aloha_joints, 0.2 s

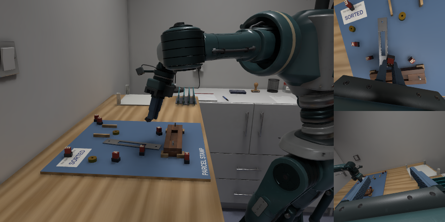R joints 26 18 -20 139 -126 62 1, 400 -2 318, 49 87 -7, 87 -49 -4, 110. L joints 91 104 -100 133 -111 91 60, 269 466 106, 2 28 -96, 51 -83 -23, 15. Torso joints 456. Base. Camera -451 830 363, 83 -48 -29, -50 -87 1
[1.596, 1.816, -1.741, 2.316, -1.934, 1.587, 1.046, 0.13, 0.449, 0.313, -0.350, 2.424, -2.204, 1.088, 0.019, 1.00, 0.456, 0.000, 0.000, 0.000]

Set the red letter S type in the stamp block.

[1.574, 1.767, -1.729, 2.309, -1.898, 1.628, 0.939, 0.10, 0.449, 0.314, -0.350, 2.424, -2.203, 1.088, 0.019, 1.00, 0.456, 0.000, 0.000, 0.000]
